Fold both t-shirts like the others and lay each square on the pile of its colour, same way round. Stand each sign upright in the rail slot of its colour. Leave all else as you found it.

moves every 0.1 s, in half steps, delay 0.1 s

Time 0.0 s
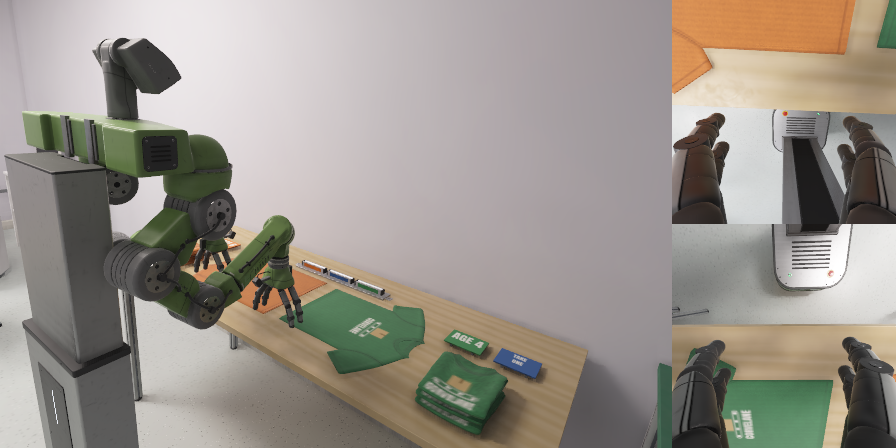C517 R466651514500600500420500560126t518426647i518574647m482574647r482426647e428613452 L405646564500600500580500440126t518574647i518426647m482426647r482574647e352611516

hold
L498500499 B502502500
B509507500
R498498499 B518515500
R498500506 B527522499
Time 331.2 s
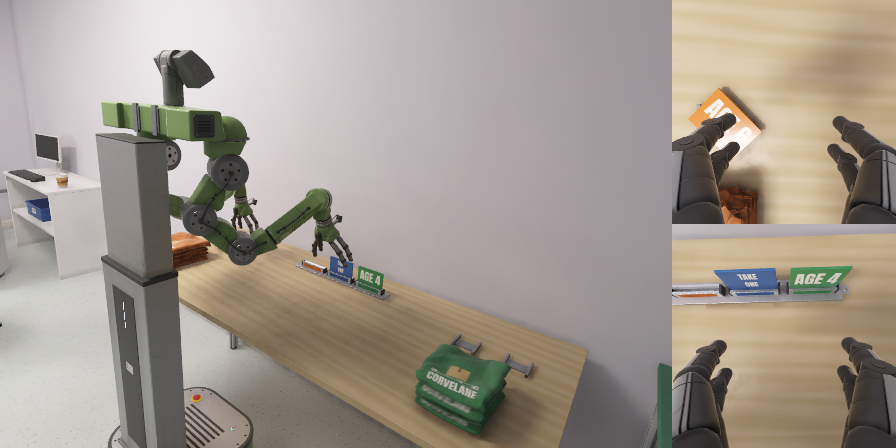C517 R505639604524593529578500438126t519428647i518572646m482572647r482428647e429619558 L401655713512598515579500438108t518562646i518438647m482439646r482562647e356611639

B500511500
B500521500
B500532500
B500542500
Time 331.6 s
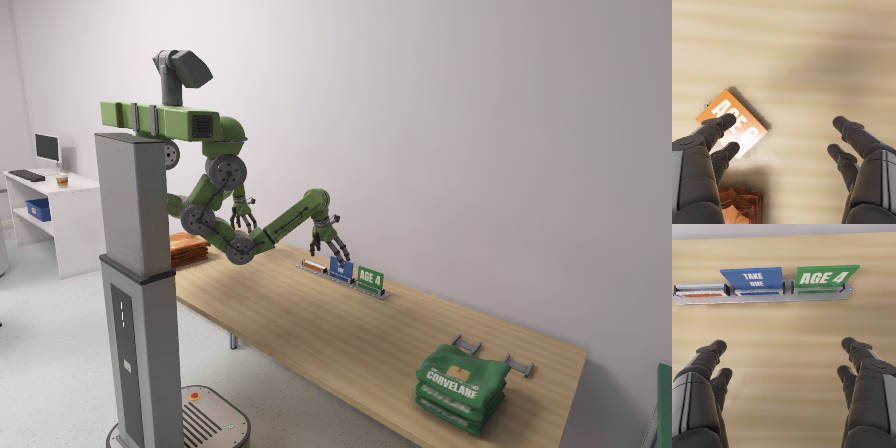C517 R502640607523593530578500438126t519428647i518572646m482572647r482428647e426619561 L397655716511598515579501438108t518562646i518438647m482439646r482562647e352611641

B500550500
B500556500
B500561500
B500563500
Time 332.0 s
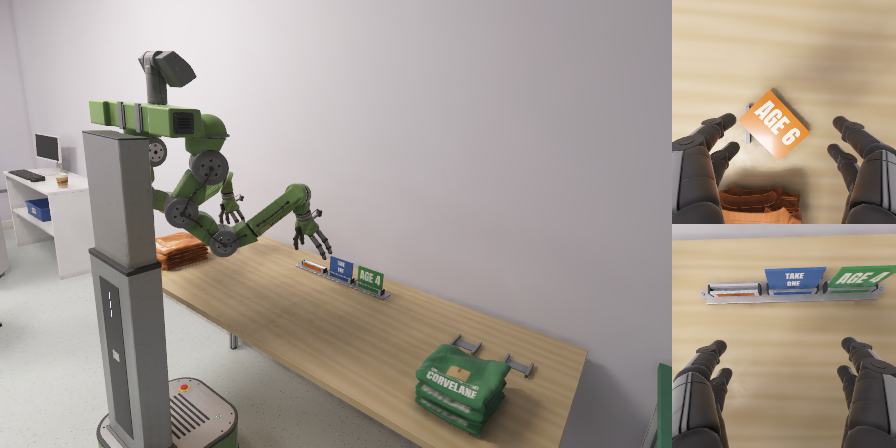C517 R483639622524593529578500438126t519428647i518572646m482572647r482428647e410619574 L379655730512598515579500438108t518562646i518438647m482439646r482562647e337611654

B500563500
B500562500
B500559500
B500553500
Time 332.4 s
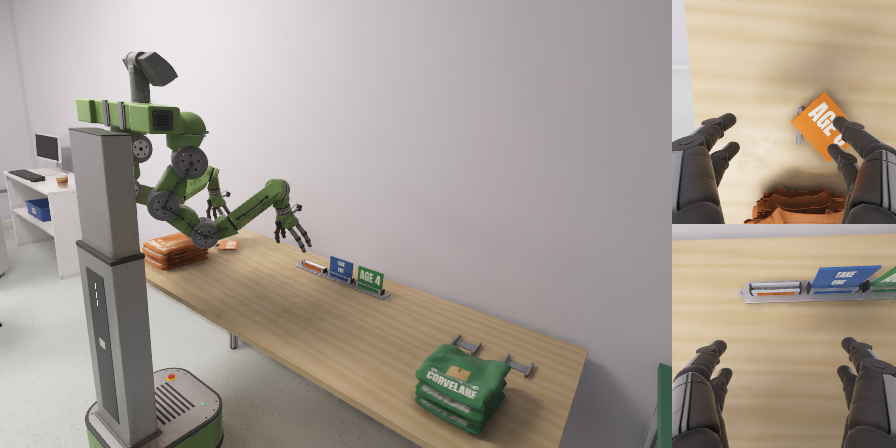C517 R463639638524593529578499438126t519428647i518572646m482572647r482428647e389619590 L358655747512598515579500438108t518562646i518438647m482439646r482562647e316611670

B500546501
B500538501
B500528500
B500517500
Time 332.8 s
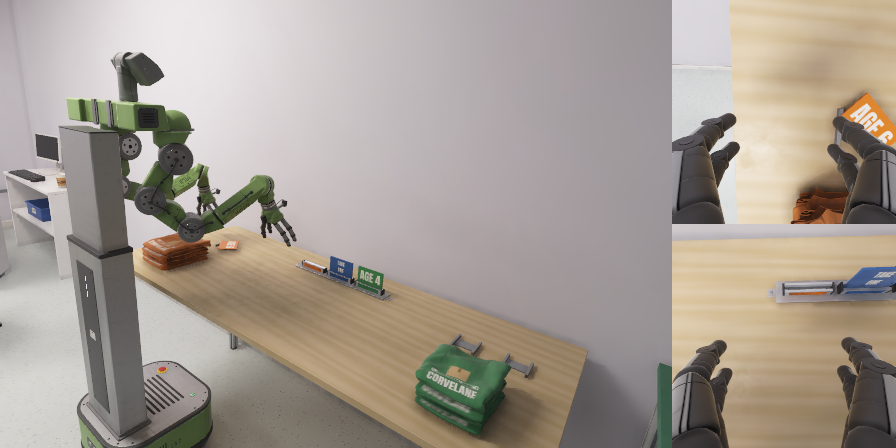C517 R447639650524593529578499438126t519428647i518572646m482572647r482428647e373619603 L343655759512598514579500438108t518562646i518438647m482439646r482562647e300611683

B500507500
hold
hold
hold
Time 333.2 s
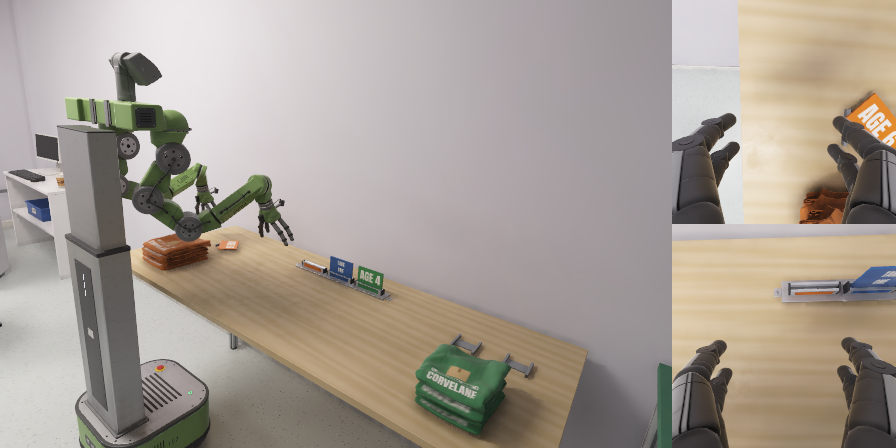C517 R446639652524593529578500438126t519428647i518572646m482572647r482428647e370619606 L341655760512598515579500438108t518562646i518438647m482439646r482562647e296611686

hold
hold
L512502489499506502500t500502500i500498500m500497500r500502500
L530504476497512503500t500508500i500492500m500492500r500508500
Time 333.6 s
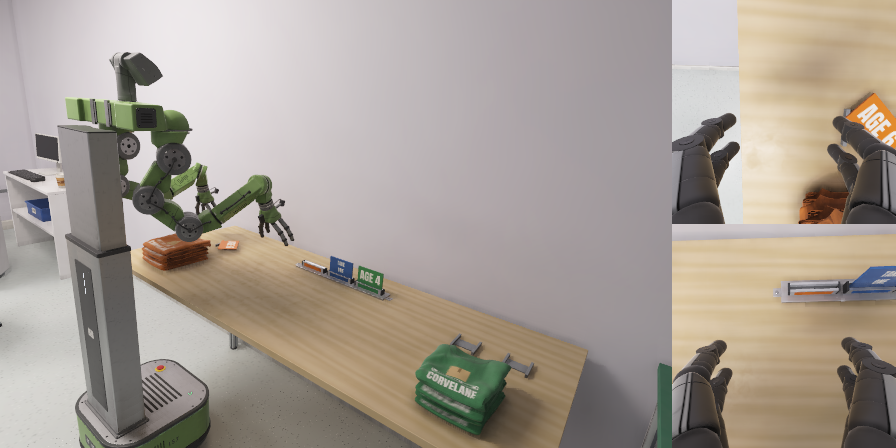C517 R446639652524593529578499438126t519428647i518572646m482572647r482428647e370619606 L341655760511598515579500438108t518562646i518438647m482439646r482562647e296611686

L541504466497516503500t500508501i500488500m500488500r500512500
L546506464496518505500
L549506460496522505500t500505500
L550508458496522505500
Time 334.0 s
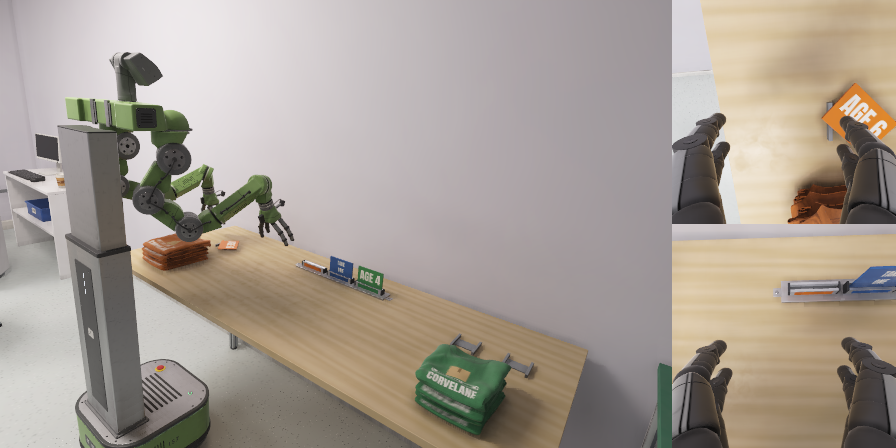C517 R446639652524593529578500438126t519428647i518572646m482572647r482428647e370619606 L351657753509599511570501429126t518571647i518426647m482426646r482574646e299611685

L550508458496524505500
L550510458494526507500
L551510461494526507500
L549512460494526507500
